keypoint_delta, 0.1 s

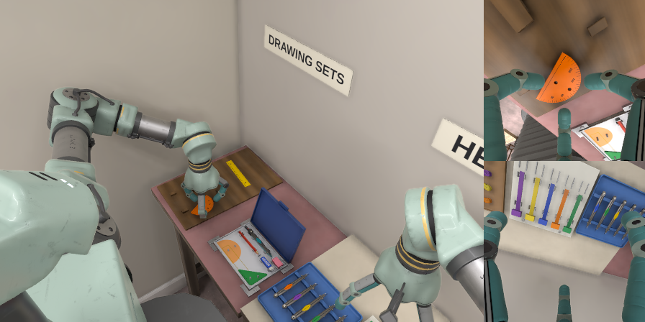R 241 610 302, 0 100 0, -41 0 91, 142, tips 0 -82 147, 71 41 147, -71 41 147. L -117 802 706, 0 100 0, 87 0 49, 53, tips 0 34 136, 30 -17 136, -30 -17 136. Base. Camera 1505, -1 67 74, 100 2 0

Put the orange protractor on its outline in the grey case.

L500513500504499503496500498t500501500i500500500m500499500 B500500500
